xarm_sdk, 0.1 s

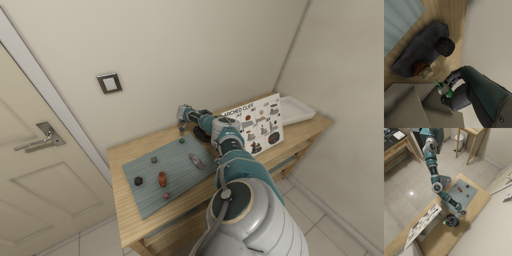R 351 -725 103, -89 -31 -33, 42 -82 -38, 25, tips 15 26 124, 23 65 125, 6 66 125, -10 43 56, -22 41 51. Base. Head -57 41. Camera 99 -78 670, 40 -63 -66, -84 -54 0
arm.set_servo_cartesian([351.0, -724.6, 102.9, -131.0, 60.2, 72.2])
arm.set_gripper_position(219)
arm.move_thumb(14.7, 26.0, 124.0)
arm.move_index(23.4, 65.5, 125.4)
arm.move_middle(5.9, 66.0, 124.7)
arm.move_ring(-10.1, 43.1, 55.7)
arm.move_little(-21.7, 41.4, 50.8)
base.move(0.0, 0.0, 0.0)
head.move(-57.3, 41.3)

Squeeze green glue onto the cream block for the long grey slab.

arm.set_servo_cartesian([350.6, -724.3, 102.2, -131.0, 60.2, 72.1])
arm.set_gripper_position(87)
arm.move_thumb(16.1, 43.2, 119.5)
arm.move_index(22.0, 54.5, 122.3)
arm.move_middle(5.6, 59.5, 122.1)
arm.move_ring(-10.2, 43.4, 55.5)
arm.move_little(-21.3, 41.4, 50.8)
base.move(0.1, -0.2, 0.0)
head.move(-57.2, 41.2)
